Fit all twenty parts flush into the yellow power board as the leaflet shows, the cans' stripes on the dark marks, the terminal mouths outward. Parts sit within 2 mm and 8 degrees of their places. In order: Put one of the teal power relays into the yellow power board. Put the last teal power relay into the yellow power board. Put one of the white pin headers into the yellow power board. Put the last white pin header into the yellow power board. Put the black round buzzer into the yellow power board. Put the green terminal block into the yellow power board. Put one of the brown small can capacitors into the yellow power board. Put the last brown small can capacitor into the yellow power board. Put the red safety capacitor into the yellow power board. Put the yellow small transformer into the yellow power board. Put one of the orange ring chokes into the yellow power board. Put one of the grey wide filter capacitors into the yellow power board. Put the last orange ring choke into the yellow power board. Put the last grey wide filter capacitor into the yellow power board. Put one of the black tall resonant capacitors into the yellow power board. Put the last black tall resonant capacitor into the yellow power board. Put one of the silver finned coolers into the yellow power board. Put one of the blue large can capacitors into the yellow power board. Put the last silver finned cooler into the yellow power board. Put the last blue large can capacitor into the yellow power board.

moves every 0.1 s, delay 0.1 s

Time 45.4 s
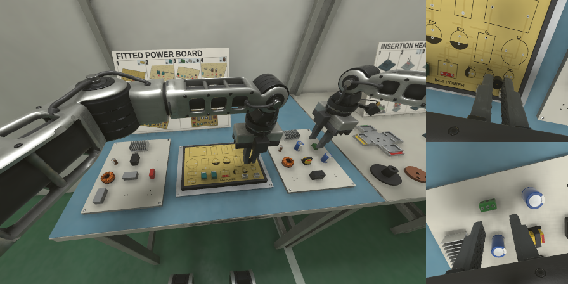C546 R591598346500600499510499401033e617527280 L530595323500600500599500510012e460537306 E498546

R504505502
hold
hold
L500500500
hold
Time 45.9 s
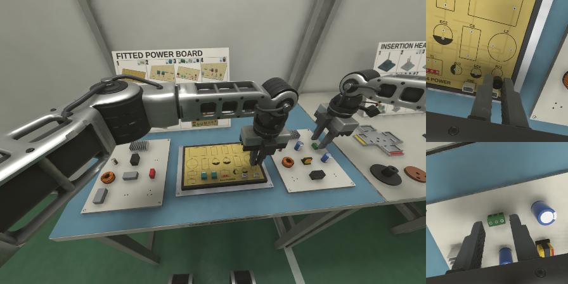C546 R594600347500600500510500401033e617528281 L533596323500600500599500510012e463537305 E498546

R500503500 L500503500
R500506500 L500507499
R500508500 L500509499
R500508500 L500510500
R500507500 L500509500
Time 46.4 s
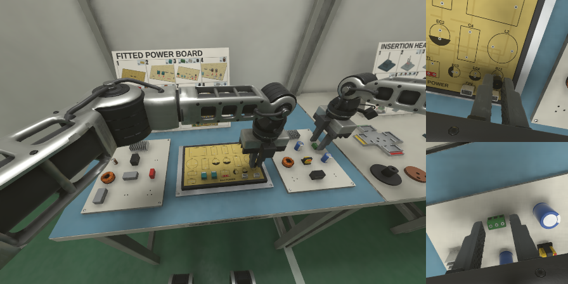C546 R594603347500600500510500401033e616529281 L533599322500600500599500510012e463538305 E498546

R500506500500500500467 L500506500
L500505500
R500502500e499497501 L500505500
L500504500
hold
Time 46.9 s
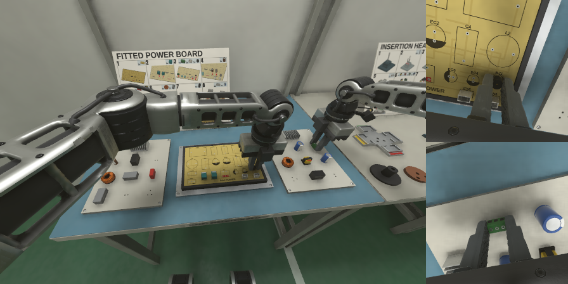C546 R594605347500600500510500401022e616530282 L533602323500600500599500510012e463541304 E498546

hold
L500500500
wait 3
L500500501500500500510
L500500501500500500505
hold
hold
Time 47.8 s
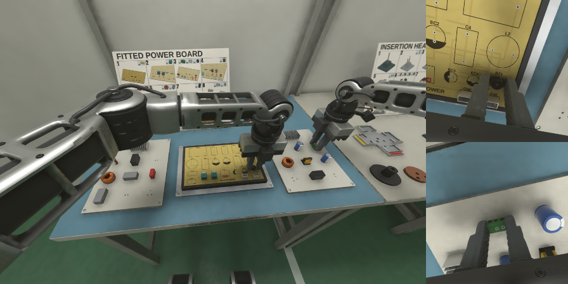C546 R594605347500600500510500401022e616529282 L533602323500600500599500510017e463540304 E498546

R500501500
R500496500 L500499500
R499489500 L500496500
R495482498501502500500 L500492500
R488480496501505500500 L499490500
R478480492500510500500 L494491500500498500500
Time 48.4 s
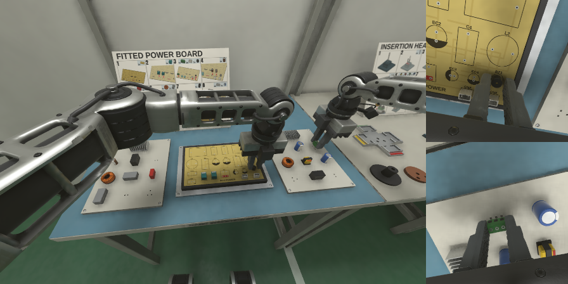C546 R593600347500600500509500400022e617528281 L533600323500600500599500510017e463539304 E498546

R468480490499514500500 L486493501500495500500
R458480486499517500500 L473494502500489500500
R451481484500520500500 L462495502500485500506
R448483483500521500500e490489511 L451496503500481500500
R448486482499521501500e486486514 L444496504499478500500
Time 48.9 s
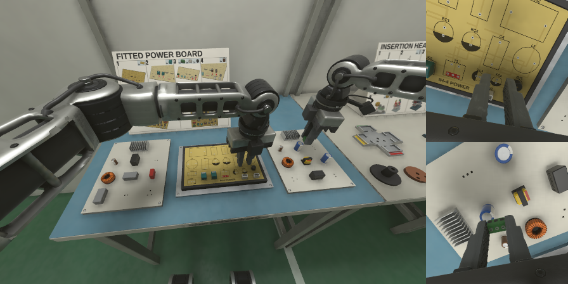C546 R574590341501600500482501402022e615524282 L522596323500600500597500524023e452537307 E498546

R448488483500522501500 L441496504499476500500
R449490483500522500500 L440497504500476500500
R449493483500521500500 L441498504500476501500
R449496483500521500500 L441499503499476501500
R449498483500522501500 L441500503499477500500
